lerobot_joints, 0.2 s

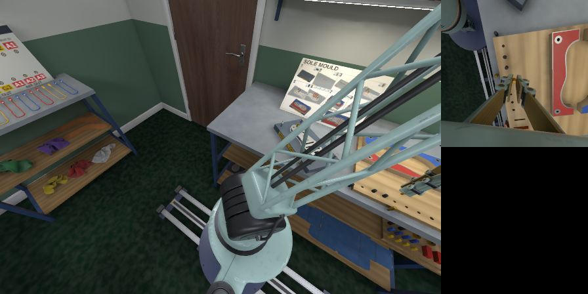R joints 137 23 120 -2 36 -120, -424 -422 88, -2 1 -100, -27 -96 0, 10. Torso joints 21. Base. Camera 23 146 595, 36 -52 -77, -83 -56 0
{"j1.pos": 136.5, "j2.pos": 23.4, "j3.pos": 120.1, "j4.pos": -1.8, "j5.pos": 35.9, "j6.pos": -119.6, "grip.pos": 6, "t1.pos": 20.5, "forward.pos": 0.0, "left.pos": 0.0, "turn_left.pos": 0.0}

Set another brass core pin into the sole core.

{"j1.pos": 132.8, "j2.pos": 21.9, "j3.pos": 122.3, "j4.pos": 0.2, "j5.pos": 36.0, "j6.pos": -124.5, "grip.pos": 0, "t1.pos": 20.5, "forward.pos": 0.0, "left.pos": -0.1, "turn_left.pos": 0.0}
